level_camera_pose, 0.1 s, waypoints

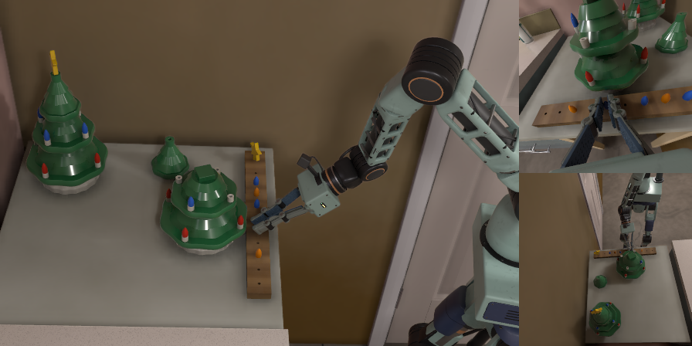R 82 1225 1176, -79 60 -13, -17 0 99, 12. Camera 1269, 4 67 74, 100 -6 0
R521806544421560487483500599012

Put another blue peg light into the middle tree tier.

R520799544421560487483500599000
